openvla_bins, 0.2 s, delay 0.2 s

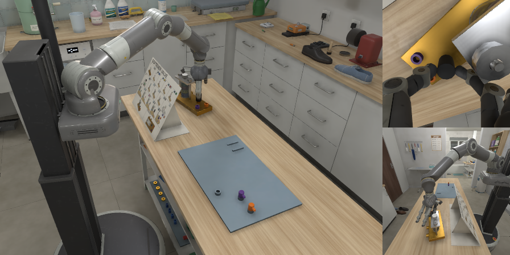R 45 -195 1781, 0 82 57, 10 -56 82, 31, tips 0 -29 176, 30 124 157, 0 25 178, -30 125 157. Base. Camera 936, 0 -82 -57

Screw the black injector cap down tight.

127 127 128 128 151 144 23 128 128 128 128 124 131 128 128 128 128 124 131 128 128 128
